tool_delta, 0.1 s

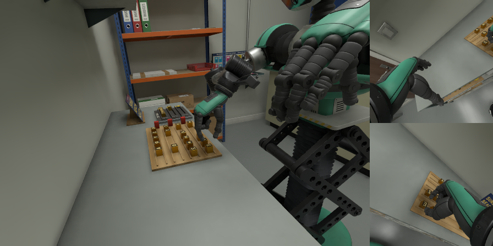R 55 252 503, 0 100 0, -97 0 -25, 16, tips 15 25 124, 15 69 126, 6 44 74, -10 40 66, -22 39 60. L 178 82 243, 0 100 0, 98 0 20, 96, tips 15 12 123, 21 -106 124, 4 -106 125, -12 -107 122, -28 -104 102. Camera 317, -3 37 93, 100 8 0

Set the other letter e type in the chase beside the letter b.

R500501515500500500499t500500500i500499500m500500500r500500500l501500499 L500500500
